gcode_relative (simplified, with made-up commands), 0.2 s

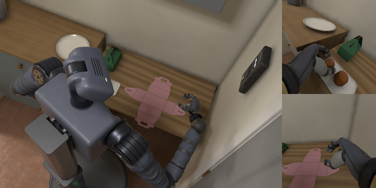R 542 -193 151, 8 71 -70, 98 6 17, 32, tips 15 23 124, 24 70 126, 6 71 126, -10 40 66, -22 39 59. L 365 274 45, 76 -7 -64, -10 -100 0, 50, tips 15 -15 124, 23 -79 125, 6 -80 125, -10 -40 66, -22 -39 60. Base. Camera -217 -401 1448, 42 26 -87, 67 -74 10

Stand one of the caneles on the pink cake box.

T1 G91 G1 X0.0 Y0.7 Z-0.2 A0.0 B0.0 C0.0 S32.4
T2 G91 G1 X-0.1 Y0.6 Z-7.6 A0.0 B-0.1 C0.2 S50.1
